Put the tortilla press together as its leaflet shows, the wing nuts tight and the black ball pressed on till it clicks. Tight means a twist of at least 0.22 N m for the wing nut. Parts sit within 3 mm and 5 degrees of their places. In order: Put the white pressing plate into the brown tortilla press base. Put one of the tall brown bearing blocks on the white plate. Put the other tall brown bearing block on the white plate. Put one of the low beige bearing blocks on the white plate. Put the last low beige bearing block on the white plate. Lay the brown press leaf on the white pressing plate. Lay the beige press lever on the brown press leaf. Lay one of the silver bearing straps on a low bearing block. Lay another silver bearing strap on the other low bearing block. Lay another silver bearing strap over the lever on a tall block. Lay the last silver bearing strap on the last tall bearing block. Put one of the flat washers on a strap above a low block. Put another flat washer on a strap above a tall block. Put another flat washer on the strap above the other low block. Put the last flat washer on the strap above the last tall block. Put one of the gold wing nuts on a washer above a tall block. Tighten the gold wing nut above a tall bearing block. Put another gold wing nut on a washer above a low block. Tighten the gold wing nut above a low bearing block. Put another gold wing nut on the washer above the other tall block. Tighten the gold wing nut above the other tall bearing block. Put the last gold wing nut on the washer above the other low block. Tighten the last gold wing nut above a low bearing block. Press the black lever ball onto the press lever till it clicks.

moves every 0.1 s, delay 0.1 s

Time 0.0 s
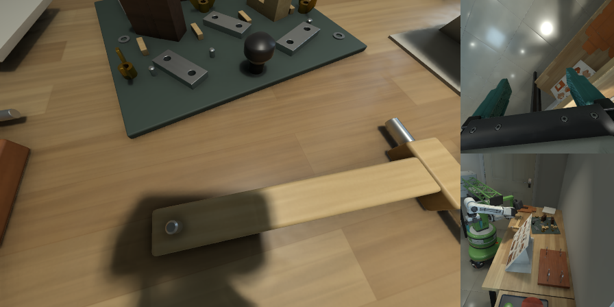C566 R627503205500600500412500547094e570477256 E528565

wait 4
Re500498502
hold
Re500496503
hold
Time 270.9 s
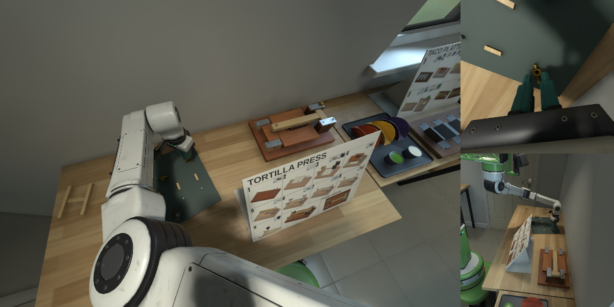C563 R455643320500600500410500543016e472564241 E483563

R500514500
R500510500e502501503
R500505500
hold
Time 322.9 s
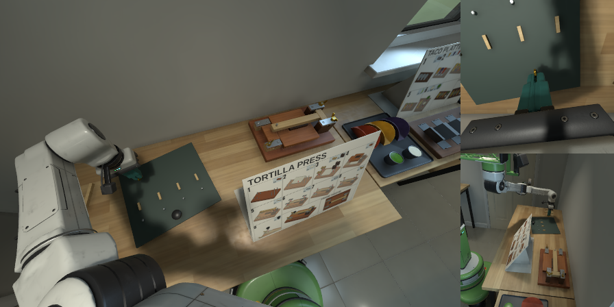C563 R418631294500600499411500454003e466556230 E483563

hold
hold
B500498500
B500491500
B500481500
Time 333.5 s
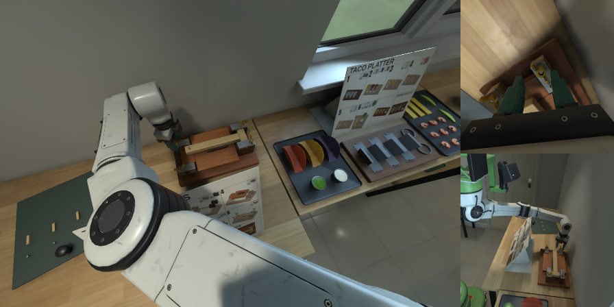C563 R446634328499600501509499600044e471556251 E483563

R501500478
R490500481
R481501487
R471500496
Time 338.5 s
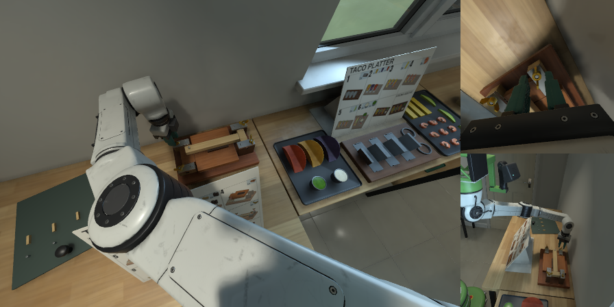C563 R443632331499600500509500600028e473554256 E483563

R500499500500456500500
R500500500500447500500
R500500499500446500500
R500500499500446500500e500499501
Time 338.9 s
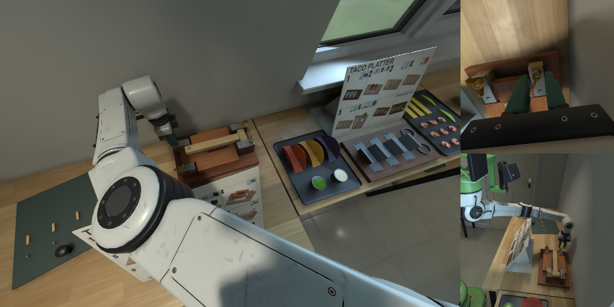C563 R442632331499600500460500592028e473555256 E483563

R500499499500446500500
R500499500500446500500
R501500500500446500500
R500500500499446500500
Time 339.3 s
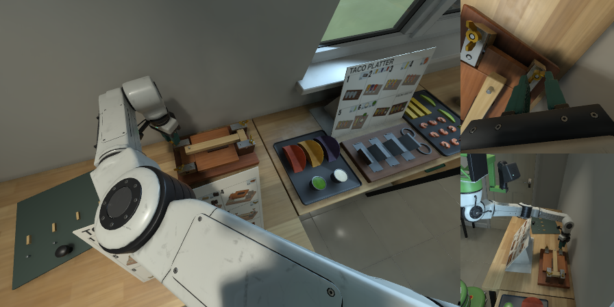C563 R442633331500600500407500536028e473556256 E483563

R500500500499446500500e502500501
R501500500500446500500
R501499500500447500500
R501499500500447500500e500501500
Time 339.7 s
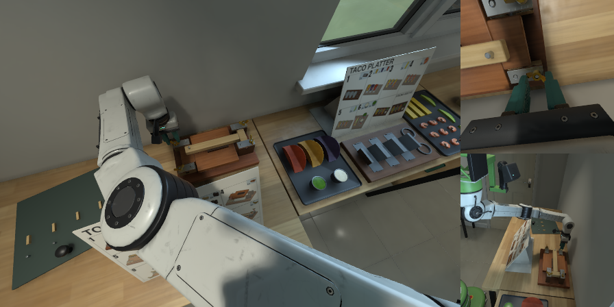C563 R442633331500600499409500460028e474556257 E483563

R500500500500446500500
R500499500500446500500
R500500500500450500500
R500499500500468500500
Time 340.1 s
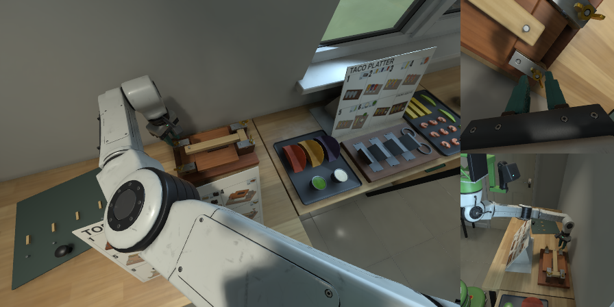C563 R443632331501600499464500407028e474557257 E483563

R500499500500487500500
hold
R501500500
hold
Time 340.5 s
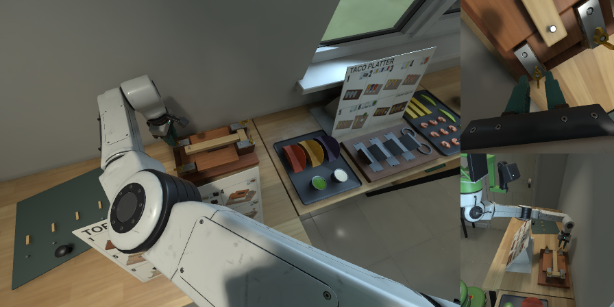C563 R442632331501600500492500400028e474558257 E483563

hold
hold
R500505499500500500484
R500510498500500500472
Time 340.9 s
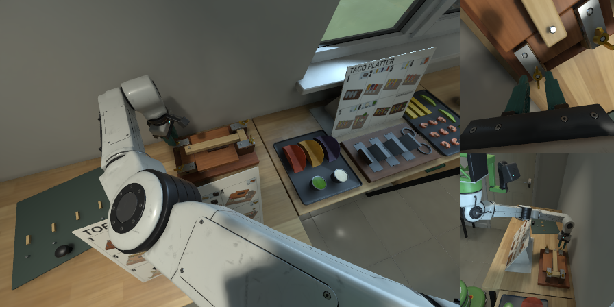C563 R443632331501600500492500400028e474558257 E483563

R501508499
hold
hold
hold
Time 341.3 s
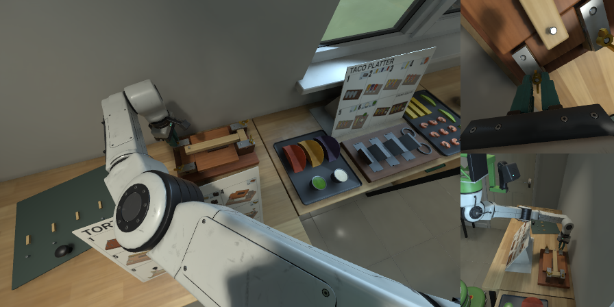C563 R443635331501600499492500400013e475559257 E483563

hold
R500500499500503500500e499496500
R500500499500519500500
R500500499500536500500
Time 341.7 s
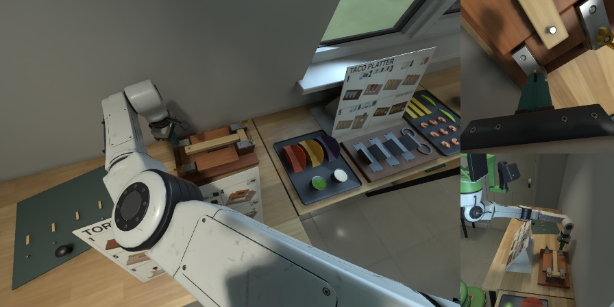C563 R443635331501600500487500401003e475559257 E483563

R500500499500544500500
R500500499500546500500
R500500500500546500500
R500500500500545500500e499497501
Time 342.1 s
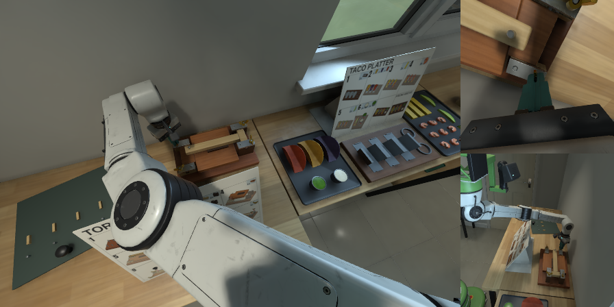C563 R443635331501600499431500428003e475559257 E483563

R500500500500539500500
R500500500500532500500
R500500500500528500500
R500500500500528500500
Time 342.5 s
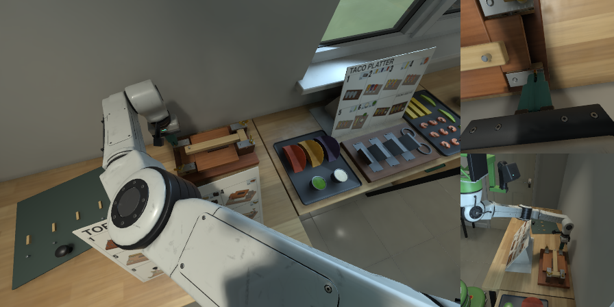C563 R443635331500600499404500473003e474558257 E483563

R500500500500528500500
R500500500500527501500e498496500
R500500500500521501500
R500500500500515500500
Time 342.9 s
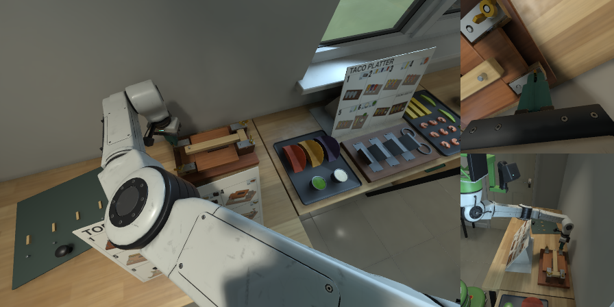C563 R443635331499600499400499510003e474557257 E483563

R500500500500499500500
hold
hold
hold
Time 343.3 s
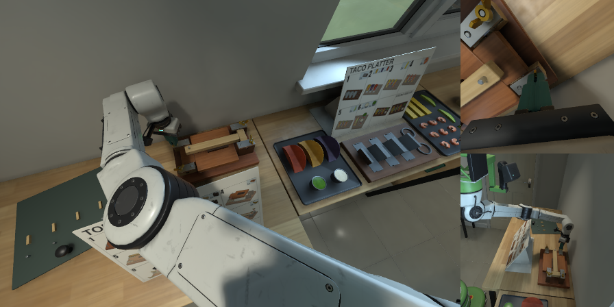C563 R443635331499600499401500513003e474557257 E483563

hold
R500500500500498500513
hold
hold
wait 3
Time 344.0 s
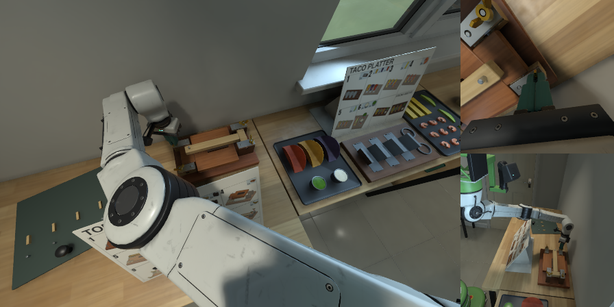C563 R443635331499600499401500512009e474557257 E483563

hold
hold
R500490500
R499482497
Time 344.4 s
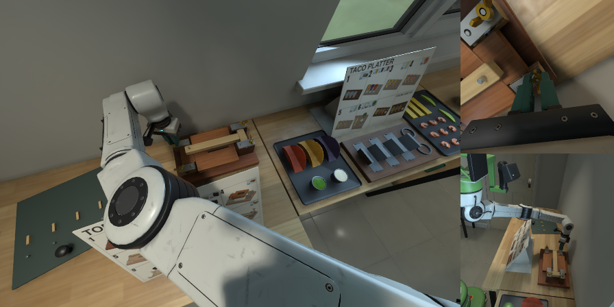C563 R443635331499600499401500511016e474557257 E483563

R492480485
R484485471
R478491461
R478499460e490498466
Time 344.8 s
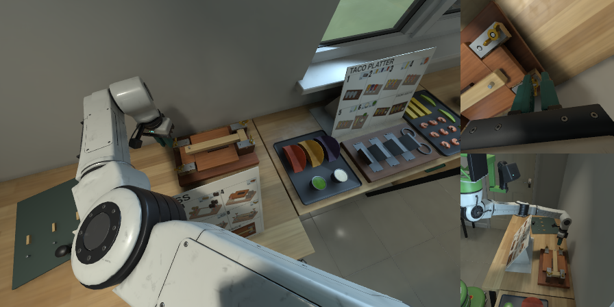C563 R438628323499600499401499511016e470555250 E483563

R483510469
R490517481
R496518492
R498513497
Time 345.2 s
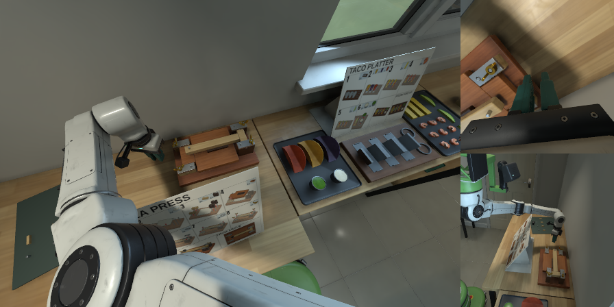C563 R432633311500600499401500511016e468556240 E483563

R500507500
hold
hold
hold
B500505500
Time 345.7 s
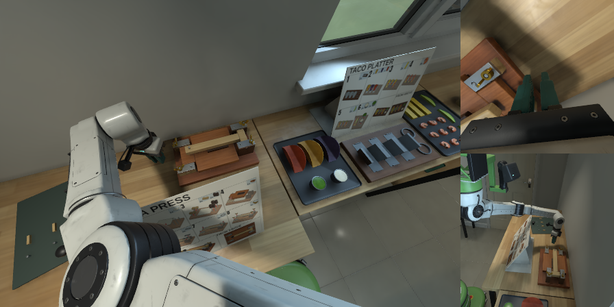C563 R432636311499600499401500511016e469558240 E483563

B500514500
B500524500
B500532500
B500539500
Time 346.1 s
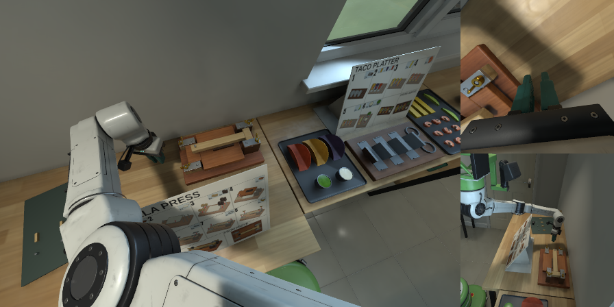C563 R431635311499600499401499511016e470558240 E483563

B500544500
B501547500
B501549500
B500547500
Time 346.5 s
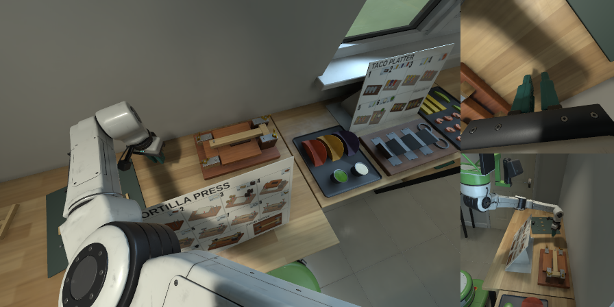C563 R431635311499600499401499511016e471558241 E483563

B500543500
B500537500
B500530500
B500521500
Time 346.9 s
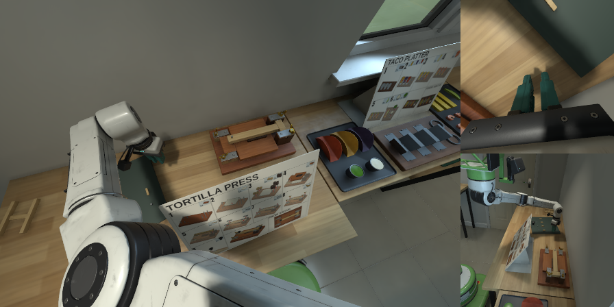C563 R432636311500600499401500511016e471558241 E483563

B500510500
hold
hold
hold
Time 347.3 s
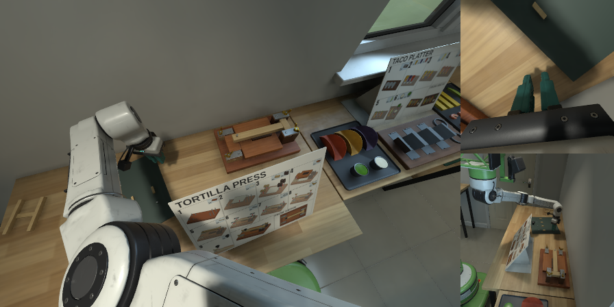C563 R432635311499600499401500511016e469558240 E483563

hold
hold
R497500492500500500530 B500500500
R494500482
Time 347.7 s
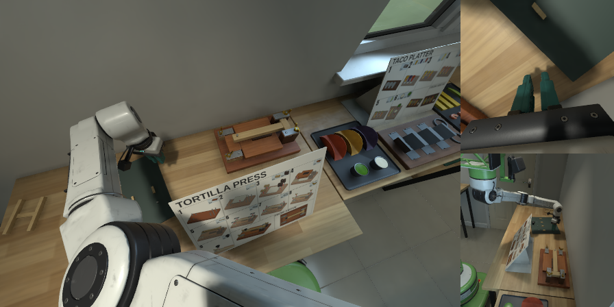C563 R432635311499600499401500511016e469558240 E483563

R490499470500501500500
R487499461
R484500454500501500500
R483500451
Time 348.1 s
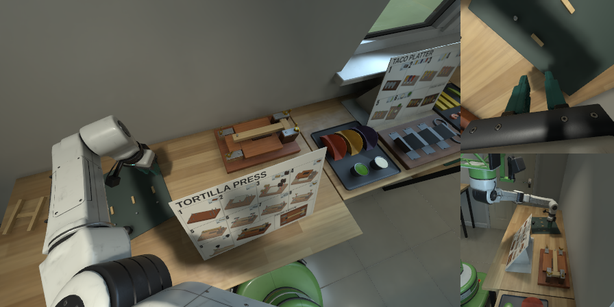C563 R427635297499600499401499512032e467559230 E483563

R483500450500502499500e500498461
R483500450e501497464
R483499450500501500500e503498465
R483499451500501500500e504499468
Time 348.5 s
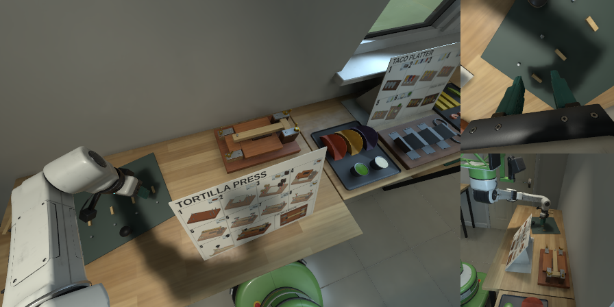C563 R419635276500600500401500514046e467558214 E483563

R484500453e505499471
R485500456500501500500e505499474
R487500462e504498479
R490500470500501500500
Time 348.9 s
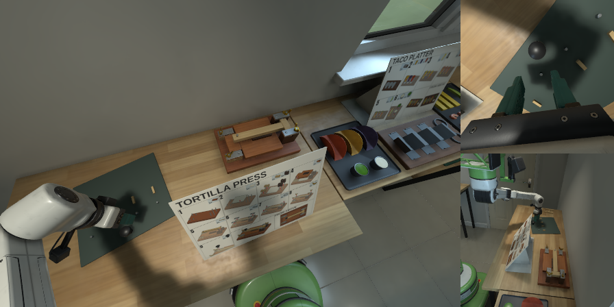C563 R413635257500600500401500516046e469558201 E483563

R494502481
R497505490
hold
R499501499
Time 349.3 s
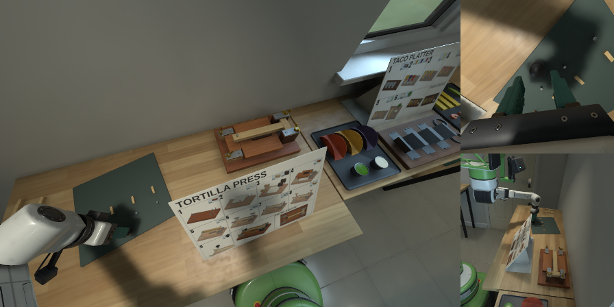C563 R410637250500600500401500516046e470558196 E483563

hold
hold
hold
R500509501
R500519502
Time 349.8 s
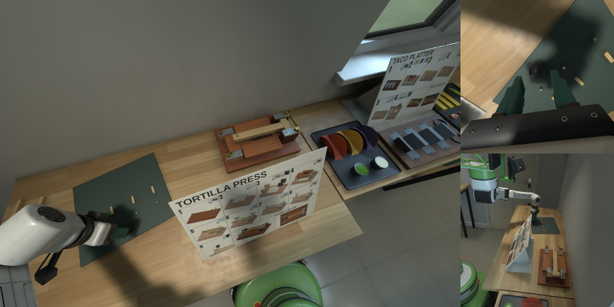C563 R410637250500600500401500516046e470558197 E483563

R501524502
R501524500
R500520500
R500515500
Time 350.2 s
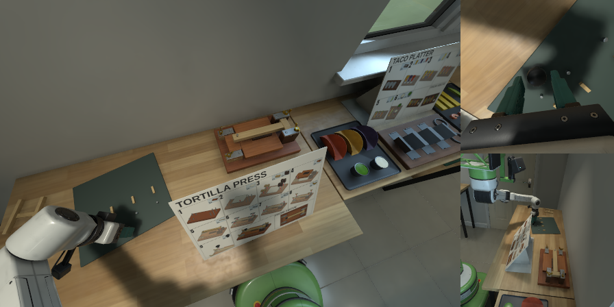C563 R410646250500600500401500516046e471563200 E483563

R500507500
hold
hold
R500500500500500500483
hold
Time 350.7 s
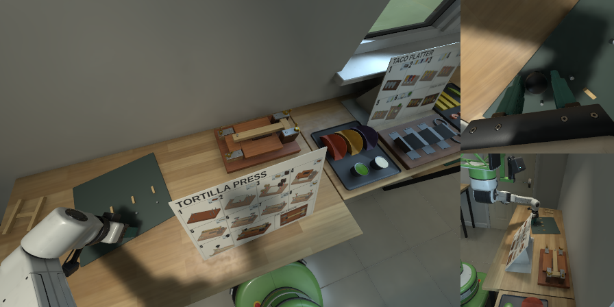C563 R410650250500600500401500516046e472565202 E483563

hold
hold
hold
hold
hold
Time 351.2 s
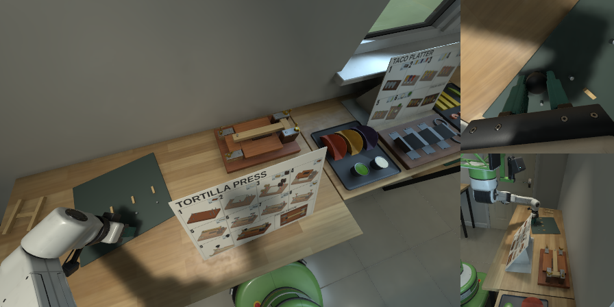C563 R410650250500600500401500516033e472565202 E483563

hold
R501499500500500499496
hold
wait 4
R500491500
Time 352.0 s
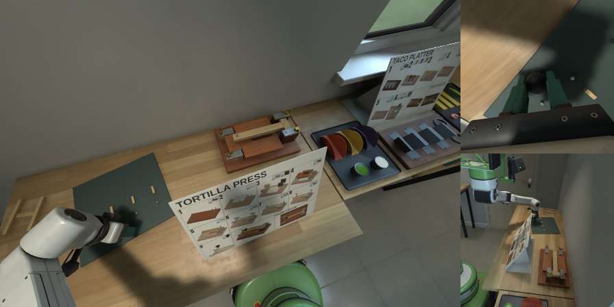C563 R410650250501600500401501516032e472565202 E483563

R501480501
R504468504e497484487
R511464510500500500490e497482486
R523472521e499487489
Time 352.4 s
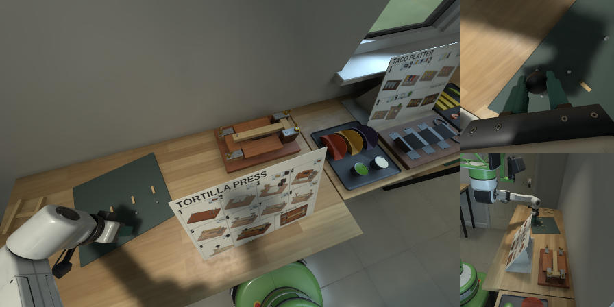C563 R411642251500600500401500516032e471561199 E483563

R534484531e500496496
R540491536e500501502
R541492537e499502506
R541492537e498502510
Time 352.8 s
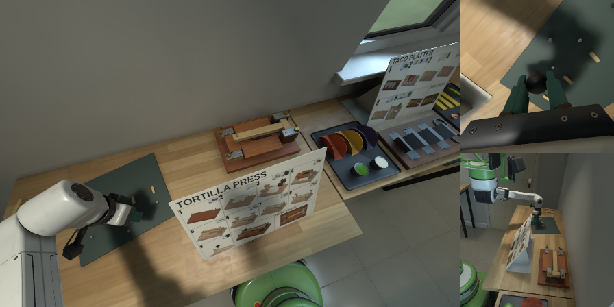C563 R423634263500600500401500516032e471559197 E483563

R540493537e498503513
R540493537e497502516
R540493537e497502518
R540492537500501500500e496501523
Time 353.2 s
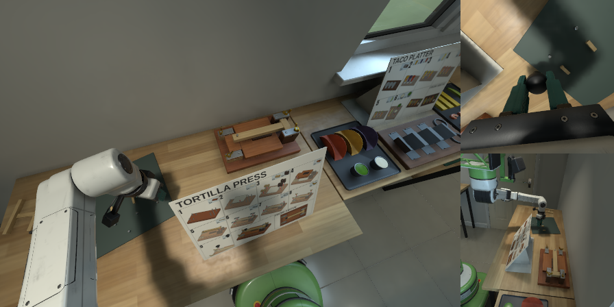C563 R441631278500600500401500516032e470560202 E483563

R540493537500502500500e497502525
R540493537501503500500e497502528
R540493537501503499500e498502530
R540492537500503499500e498500534
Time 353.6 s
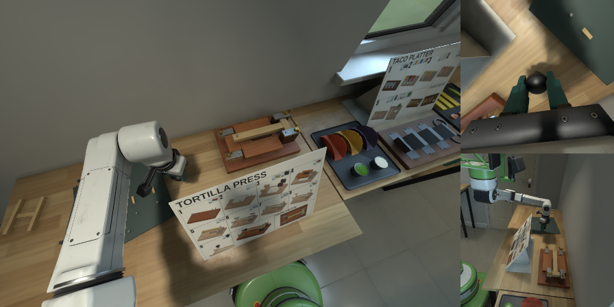C563 R457628294500600500402500519032e468560212 E483563

R541493537500504500500
R541493537500505500500
R540493537500506500500
R540493537500506500500
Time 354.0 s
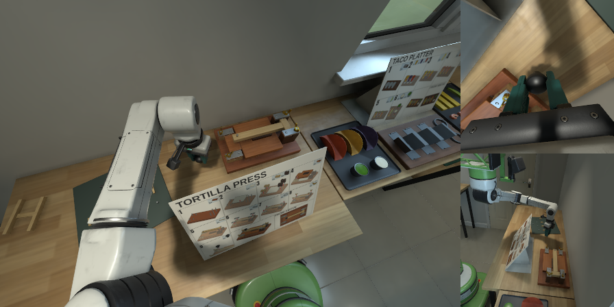C563 R474625310500600500403500524032e468561227 E483563

R540492537501506500500e506496542
R540492537501506500500
R540492536500506500500
R539493535500506500500
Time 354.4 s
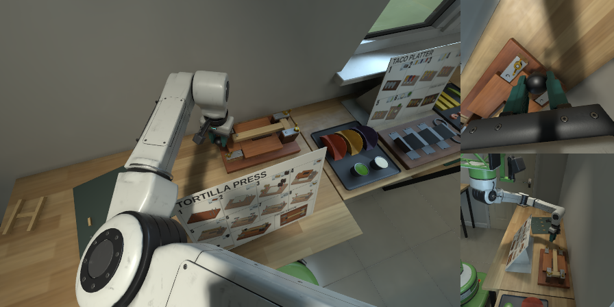C563 R491622325500600500406500533032e471560245 E483563

R536494533501505500500
R530497528501504500500
R523500521500504500500
R513505512e508499515
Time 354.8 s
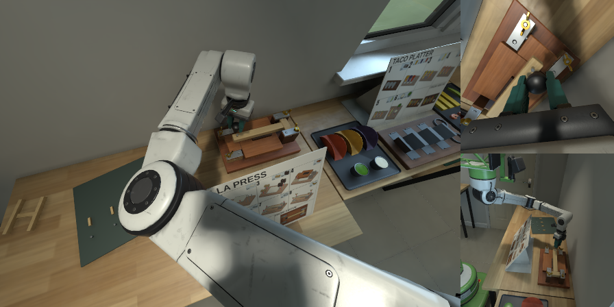C563 R506620339500600500408500540032e477559261 E483563

R505509504e503501505
R501507500
hold
hold
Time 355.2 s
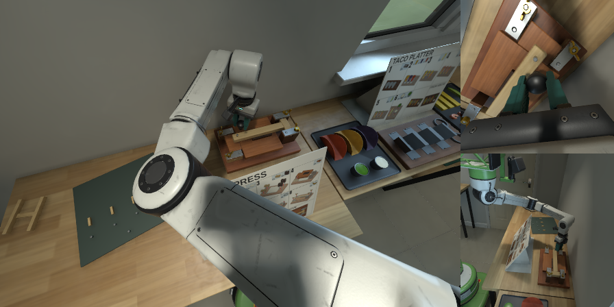C563 R510622342500600500409500542032e479559265 E483563

R495500493
R492501486
R491501485
R494501488
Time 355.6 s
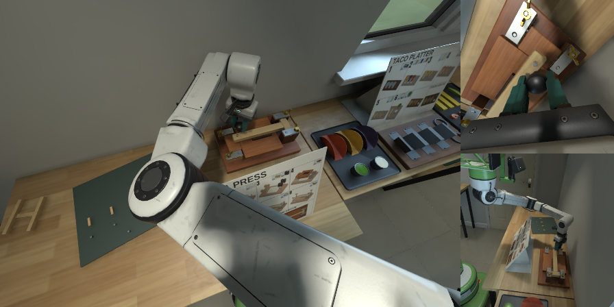C563 R508623339500600500409500542032e478560262 E483563

R497500493
hold
hold
R500500500
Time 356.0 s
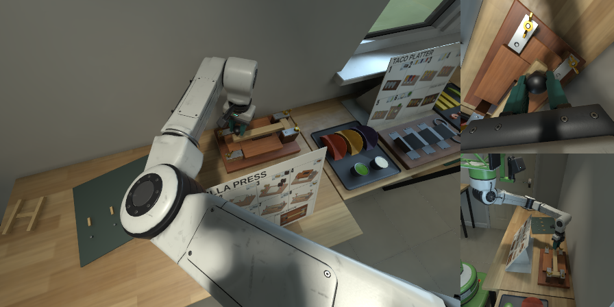C563 R506623336500600500409500542032e476560259 E483563

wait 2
R500500500
R500501500
R500503500
R500504500
R500504500
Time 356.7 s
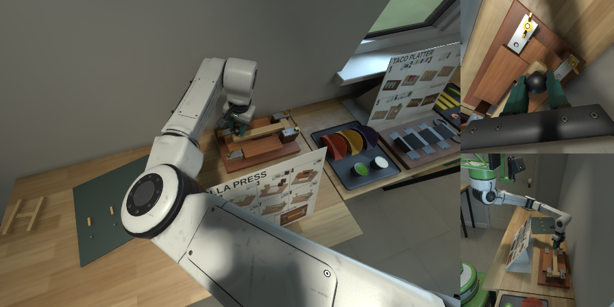C563 R506624336500600500409500542032e476561259 E483563

R500504500
R500504500
R500504500
R500504500
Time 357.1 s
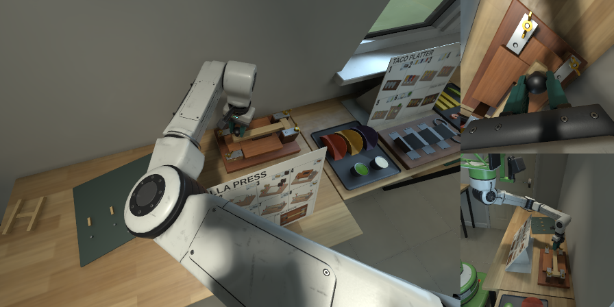C563 R506626336500600500409500542032e477562259 E483563

R500503500
hold
hold
hold
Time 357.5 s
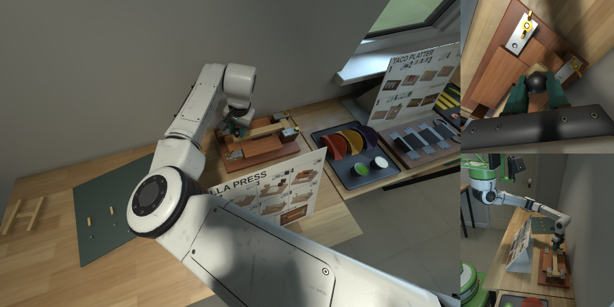C563 R506627336500600500409500542032e477562259 E483563

R500501500
R500503500
R500504500
R500504500
R500506500
